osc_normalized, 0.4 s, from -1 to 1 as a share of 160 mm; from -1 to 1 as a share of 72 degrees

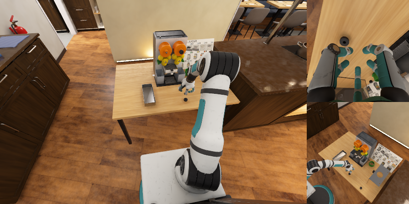R 671 -207 106, 24 -7 -97, 90 -35 25, 52, tips 0 -33 146, 32 -11 146, 20 27 147, -20 28 146, -32 -10 146. Base. Head -9 52. Camera 17 174 823, 61 -9 -78, -15 -99 0

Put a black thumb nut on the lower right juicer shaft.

[-0.177, -0.046, -0.183, 0.020, 0.162, 0.227, 0.35, 0.000, 0.000, 0.000, 0.000, 0.000, 0.000, 0.000, 0.000, 0.000, 0.000, 0.000, 0.000, 0.000, 0.000, 0.000, 0.000, 0.000, 0.000, 0.000, 0.000]
